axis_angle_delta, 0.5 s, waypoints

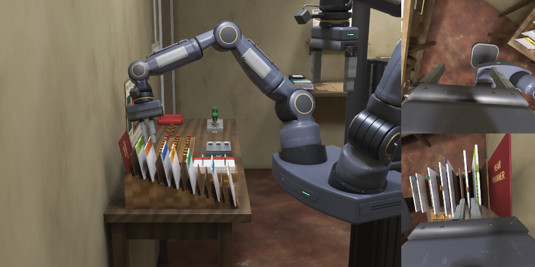R 569 -243 194, -2 39 -92, 90 -39 -18, 13. L 303 327 443, 0 0 -100, 0 -100 0, 110. Base. Camera 981 1258 619, -35 -90 -25, -93 37 -1

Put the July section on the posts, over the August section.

right position: 0.0 -0.4 0.7; rotation: 0.93 -0.35 0.05 1.0; gripper: 0.0
left position: 0.0 0.0 0.0
